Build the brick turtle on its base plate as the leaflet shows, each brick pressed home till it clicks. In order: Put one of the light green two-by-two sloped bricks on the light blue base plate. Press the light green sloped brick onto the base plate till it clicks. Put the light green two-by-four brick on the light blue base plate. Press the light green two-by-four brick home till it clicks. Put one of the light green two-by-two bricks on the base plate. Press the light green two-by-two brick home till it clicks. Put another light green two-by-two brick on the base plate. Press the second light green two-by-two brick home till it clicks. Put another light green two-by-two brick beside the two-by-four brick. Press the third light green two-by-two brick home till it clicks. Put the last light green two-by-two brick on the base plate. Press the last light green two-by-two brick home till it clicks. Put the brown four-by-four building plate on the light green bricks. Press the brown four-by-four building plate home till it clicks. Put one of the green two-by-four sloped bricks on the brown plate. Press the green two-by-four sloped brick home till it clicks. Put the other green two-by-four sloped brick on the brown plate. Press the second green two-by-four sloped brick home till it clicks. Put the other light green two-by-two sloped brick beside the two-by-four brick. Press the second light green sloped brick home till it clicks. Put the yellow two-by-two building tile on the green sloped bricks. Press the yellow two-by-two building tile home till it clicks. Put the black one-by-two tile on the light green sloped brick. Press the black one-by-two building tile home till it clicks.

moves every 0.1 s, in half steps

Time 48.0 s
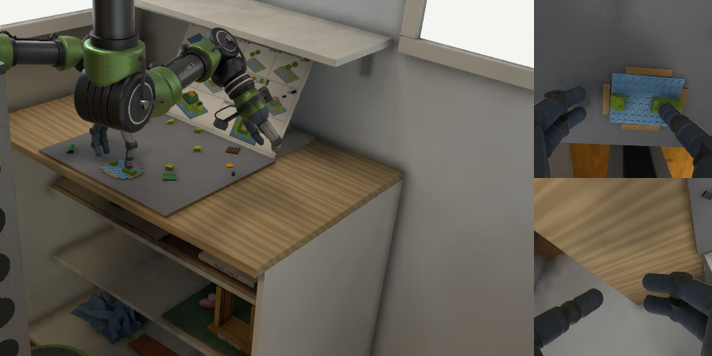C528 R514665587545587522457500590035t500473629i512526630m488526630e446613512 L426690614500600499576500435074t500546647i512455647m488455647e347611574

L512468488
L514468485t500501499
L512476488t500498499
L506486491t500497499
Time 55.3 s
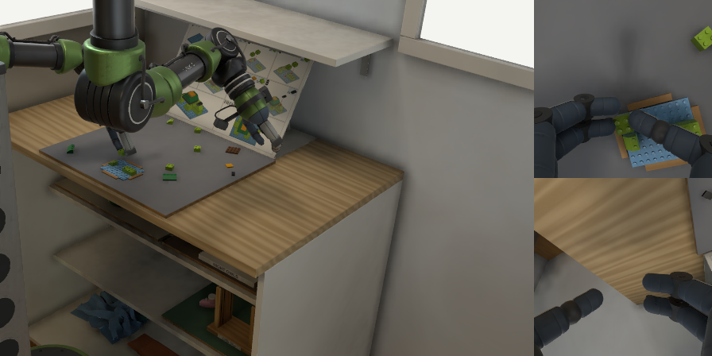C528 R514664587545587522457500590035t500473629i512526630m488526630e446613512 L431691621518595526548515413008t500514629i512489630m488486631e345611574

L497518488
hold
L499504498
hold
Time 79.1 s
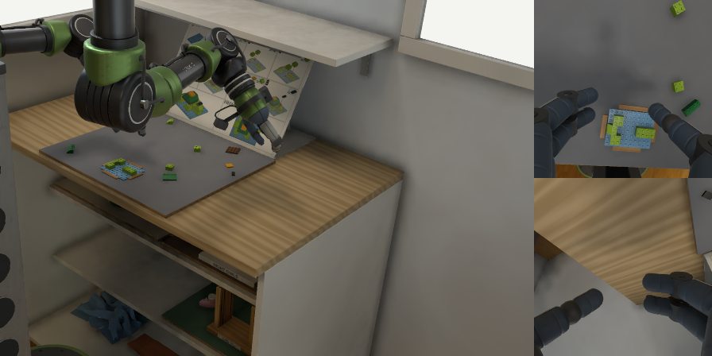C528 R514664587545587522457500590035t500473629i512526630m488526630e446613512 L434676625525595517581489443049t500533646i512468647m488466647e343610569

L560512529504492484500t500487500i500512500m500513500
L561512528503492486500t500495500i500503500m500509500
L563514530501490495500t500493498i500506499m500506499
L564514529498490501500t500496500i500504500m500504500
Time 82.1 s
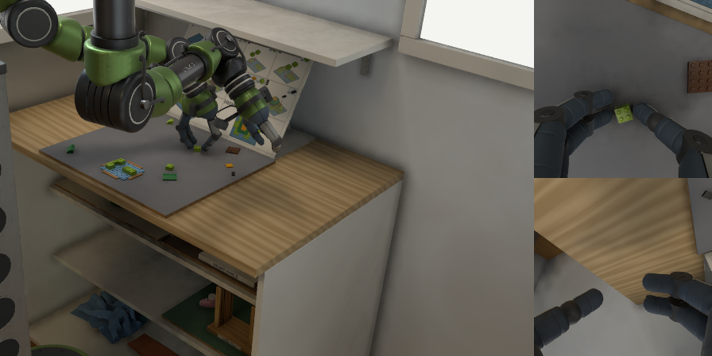C528 R514664587545587522457500590035t500473629i512526630m488526630e445613512 L472693644499598518592508461020t500519645i512482646m488482647e386609600

hold
L497504499t500501501
hold
Lt500498501i500504500m500504500
Lt500496500i500505500m500505500
Lt500496500m500505500
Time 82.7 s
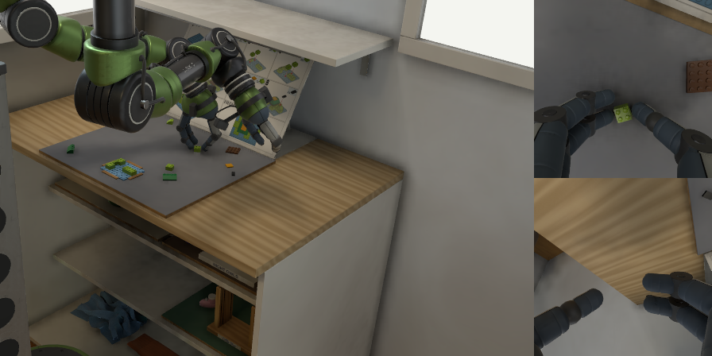C528 R514664587545587522457500590035t500473629i512526630m488526630e445613512 L472693644500598517592507461017t500518645i512483647m488484647e386609600

Lt500495500i500505500m500505500
hold
Lt500498499i500501499m500502499
Lt500497498i500501499m500503498
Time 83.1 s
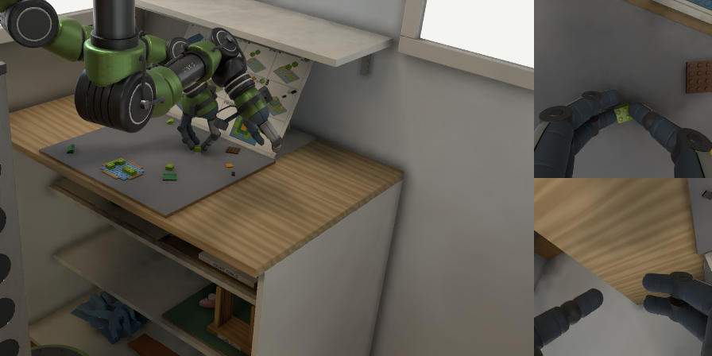C528 R514664587545587522457500590035t500473629i512526630m488526630e445613512 L472693644500598518592507461009t500515645i512488646m488487647e386609600

L495496499t500495498i500502499m500505498
L497488499t500496499
L497478499i500502500
L495470496t500498500i500501500
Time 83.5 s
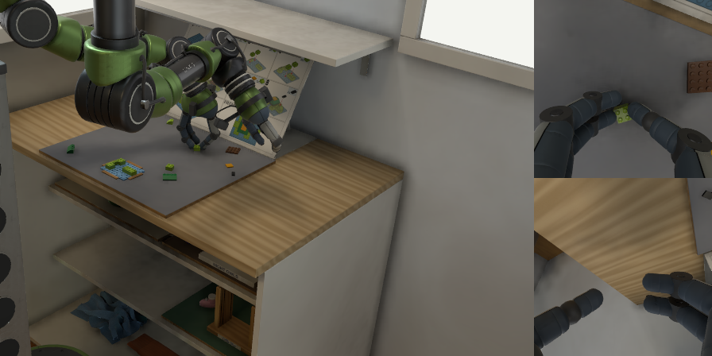C528 R514665587545587522457500590035t500473629i512526630m488526630e445613512 L472692644499598517592508461008t500513645i512490645m488487647e385609599

L479470480500510496500
L456476461501520490500m500504499
L428482438502538485500
L405486420505552481500
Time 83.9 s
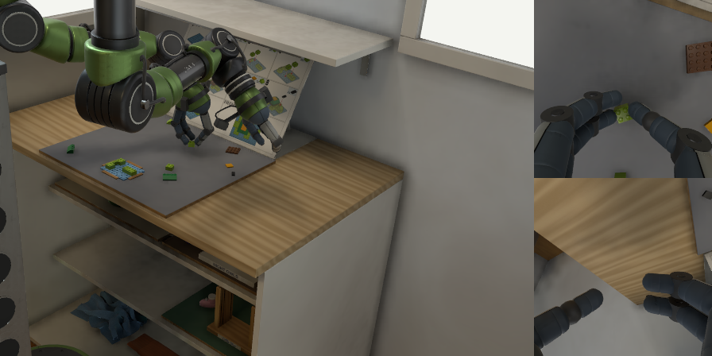C528 R515665587545587522457500590035t500473629i512526630m488526630e445613512 L467688640504598518588505453008t500514645i512490646m488487647e377611595

L392488406506564487500
L388490400504568495500
L388494400504568507500
L392498402502564515500t500497499m500505499
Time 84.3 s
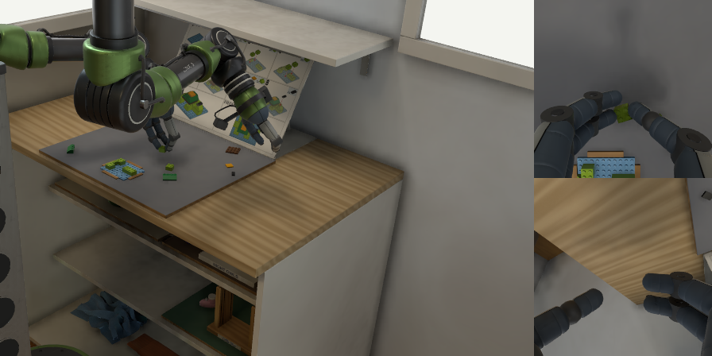C528 R514664587545587522457500590035t500473629i512526630m488526630e445613512 L453686627515597517571502430008t500514645i512490646m488487647e359613584

L407504416500552516500t500496499
L425510433499536514500m500505498
L451518457499522510500i500501500m500506498
L472522477t500498499i500500501m500505498
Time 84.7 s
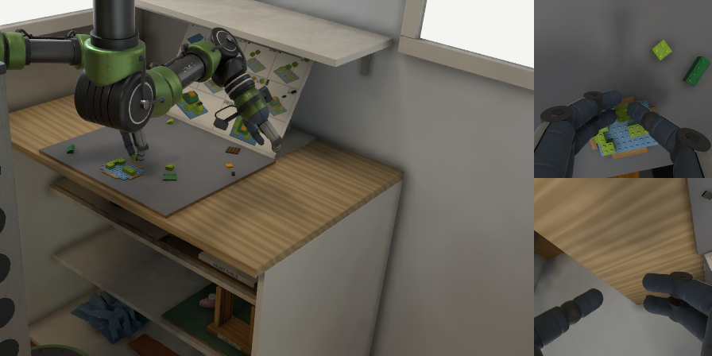C528 R514664587545587522457500590035t500473629i512526630m488526630e446613512 L438688614511598515548507413007t500513645i512491646m488487647e351612579

L489518490
L495512496
Lt500497499i500500499
hold
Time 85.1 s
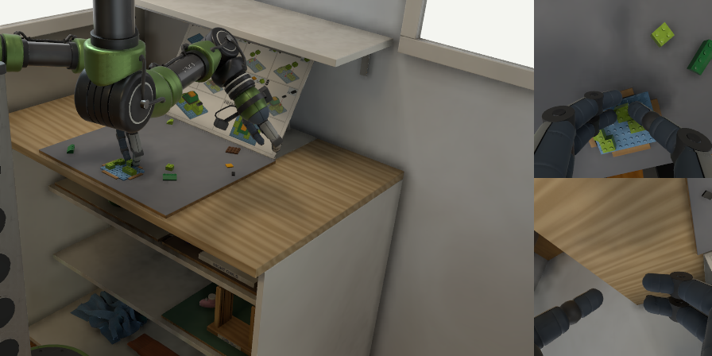C528 R514665587545587522457500590035t500473629i512526630m488526630e446613512 L437690613510598514546508412008t500514645i512491646m488487647e350612579

hold
hold
L498500497500504500500
L497502495500506500500
L496504493500506500500
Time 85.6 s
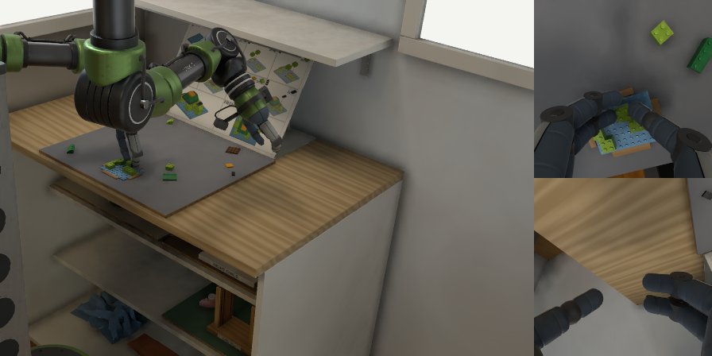C528 R514665587545587522457500590035t500473629i512526630m488526630e446613512 L437690613511598514545508411008t500514645i512491645m488487647e350612579

L496504493
L497506495
L498508497500502500500
hold
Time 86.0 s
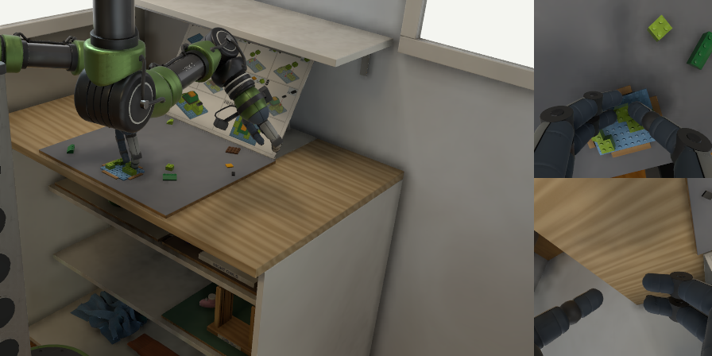C528 R514664587545587522457500590035t500473629i512526630m488526630e445613512 L436691612511598514544508410008t500514645i512491645m488487647e350612579

hold
hold
hold
Lt500499499m500502499
Lt500499500m500500501
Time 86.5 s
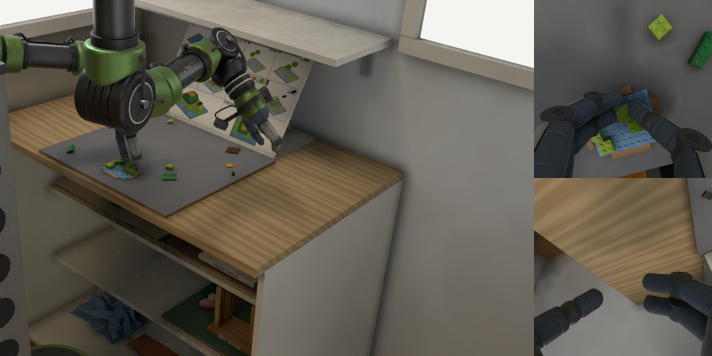C528 R514665587545587522457500590035t500473629i512526630m488526630e446613512 L436692612511598514543508410008t500514645i512491645m488487647e351612579

Lt500502500i500498500m500499500
Lt500503500i500497500m500497500
hold
Lm500498500
hold
L497498499
